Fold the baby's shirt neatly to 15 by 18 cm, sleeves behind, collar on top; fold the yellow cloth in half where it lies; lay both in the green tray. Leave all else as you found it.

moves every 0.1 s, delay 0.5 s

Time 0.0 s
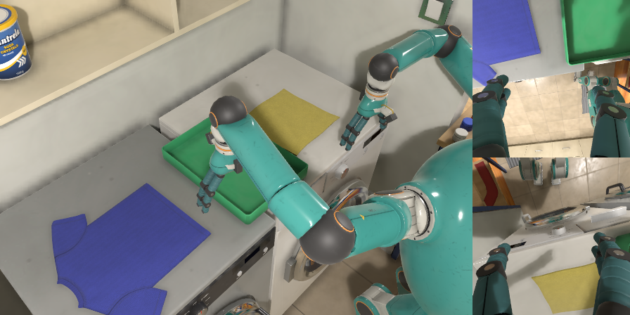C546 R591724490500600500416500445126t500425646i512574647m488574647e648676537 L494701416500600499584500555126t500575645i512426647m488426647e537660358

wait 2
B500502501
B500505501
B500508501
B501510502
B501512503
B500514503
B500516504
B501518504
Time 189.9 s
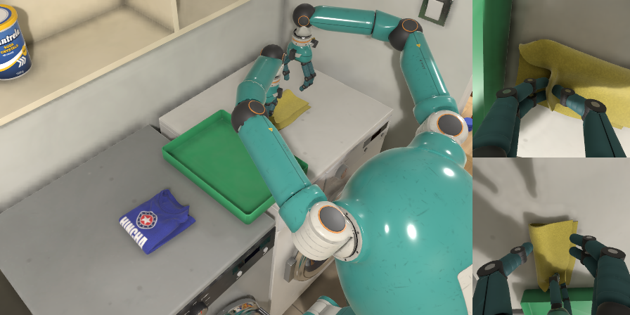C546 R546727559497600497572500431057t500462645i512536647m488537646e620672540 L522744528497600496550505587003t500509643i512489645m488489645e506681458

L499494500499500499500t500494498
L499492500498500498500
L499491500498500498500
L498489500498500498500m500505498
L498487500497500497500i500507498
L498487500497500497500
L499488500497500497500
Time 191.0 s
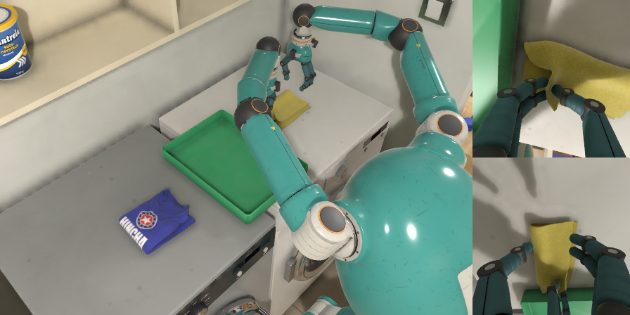C546 R546727559497600497572500431057t500462645i512536647m488537646e620672540 L521739528501600492550506587002t500509643i512489646m488490645e508680459

L500496500
hold
L500500500
hold
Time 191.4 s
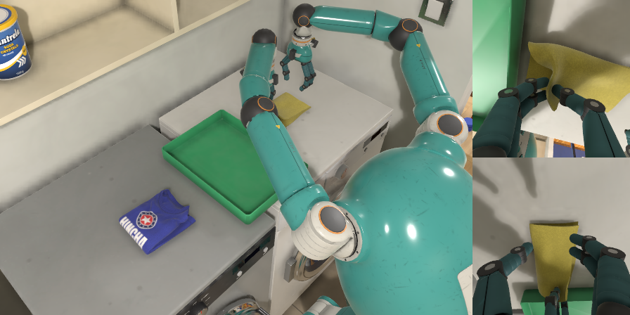C546 R546727559497600497572500431057t500462645i512536647m488537646e620672540 L520733528506599488550508586002t500509643i512489646m488490645e512680461

L500500500500500499500
L498500500t500497499i500504498m500502499
L496500500500500500500t500504501i500498500m500497501
L496500501t500511502i500492501m500491501
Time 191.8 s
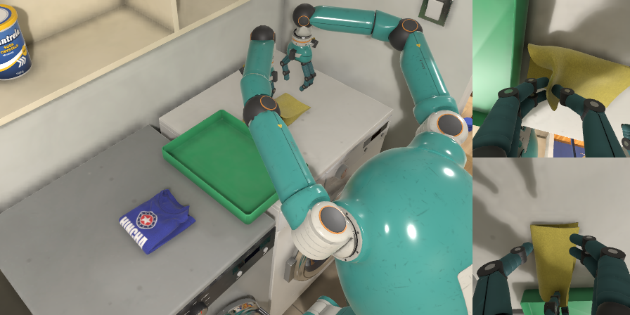C546 R546727559497600497572500431057t500462645i512536647m488537646e620672540 L520731528507599487550508586002t500509643i512489646m488490645e513680461

L497499501t500509502i500494501m500493501
L498499500t500511501i500491500m500490500
L498499498t500504500i500496500m500496500
Lt500507500i500493500m500493500
L499500498t500504500i500496500m500496500
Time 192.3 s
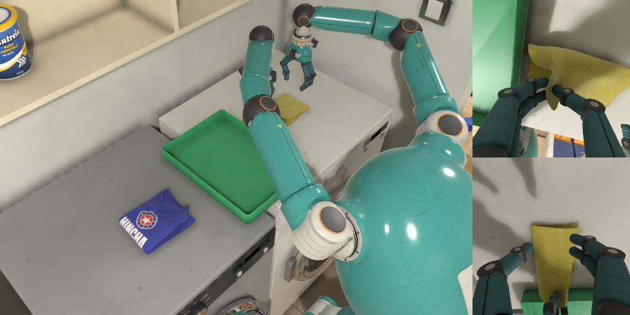C546 R546727559497600497572500431057t500462645i512536647m488537646e620672540 L520731528508599487550508586003t500509644i512489646m488490645e513680461

L499500498t500506500i500493500m500493500
L499499498i500496500m500496500
L499499498t500506500i500494500m500494500
L499499498t500504500
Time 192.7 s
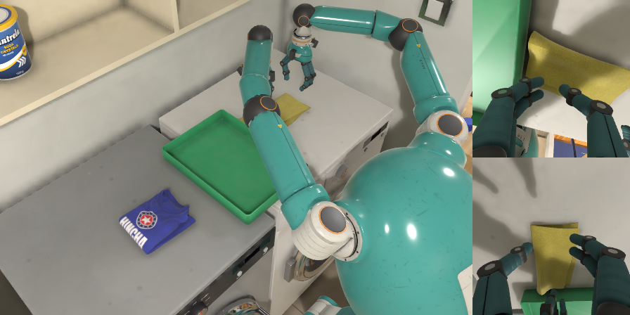C546 R546727559497600497572500431057t500462645i512536647m488537646e620672540 L518731528507599486550508586024t500522645i512480646m488480646e513680461

L499500498t500506500i500494500m500494500
L499500498t500504500m500496500
L499499498t500505500i500494500m500494500
L498499498500499500500m500496500
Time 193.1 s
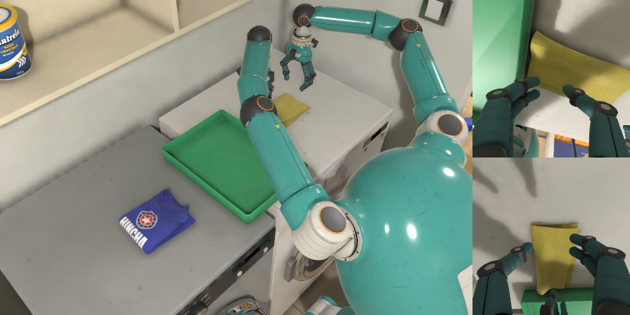C546 R546727559497600497572500431057t500462645i512536647m488537646e620672540 L518731527507599487550508586036t500527645i512474647m488474646e511679460

L499498499501495501500
L500497500502491502500t500502500i500498500m500498500
L500496500503488502500
L500495499503486502500
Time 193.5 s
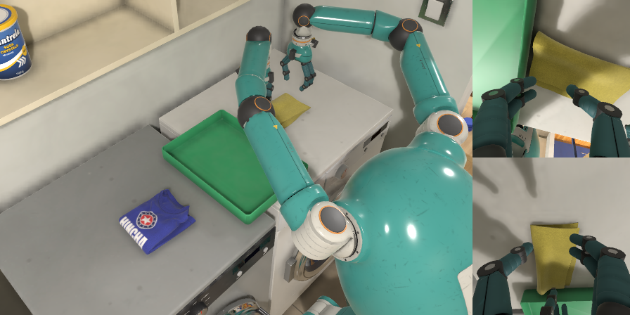C546 R546727559497600497572500431057t500462645i512536647m488537646e620672540 L518731526507599487550508586048t500533645i512468647m488468646e509679459

L500495499503485502500
L500496500503485503500t500501500
L500496500503487503500
L500496499503489502500
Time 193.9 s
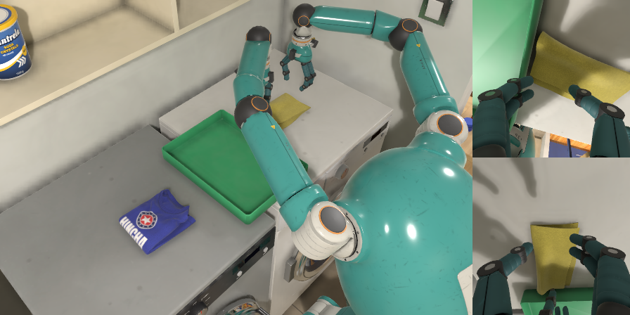C546 R546727559497600497572500431057t500462645i512536647m488537646e620672540 L517730526507599489544507590055t500537645i512464647m488464646e507678458

hold
L500499500500498500500
hold
hold
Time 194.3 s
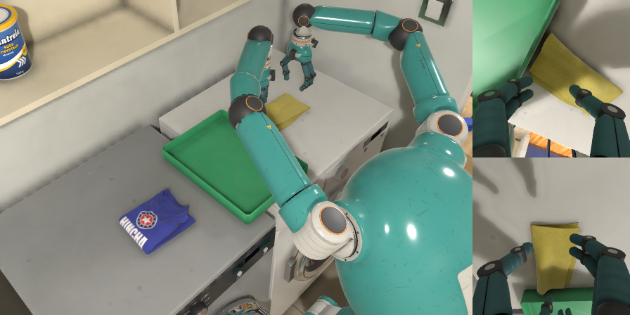C546 R546727559497600497572500431057t500462645i512536647m488537646e620672540 L517728526505600495522504597057t500537645i512464647m488464646e504674455

R498500499 L499501500500496500500
R497501498 L498501501500491500500
R496502497 L497502501500489500500
R496502497500501499500 L498502501500487500500
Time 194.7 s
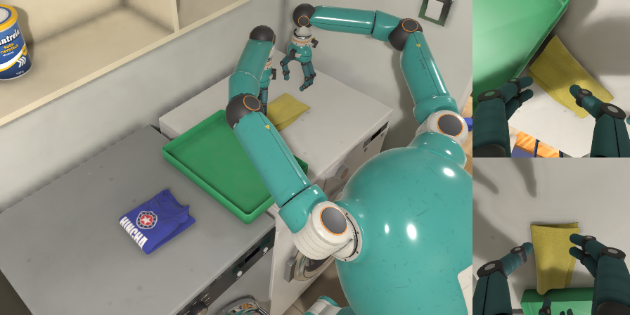C546 R546727559497600497572500431057t500462645i512536647m488537646e620672540 L517727526503600498512502599057t500538645i512464647m488464646e503673453

R496503497 L497503501500486500500
R496503497500500499500 L497503501500485500500
R495504497 L497504501500484500500
R495505497500500499500 L497505501500483501500
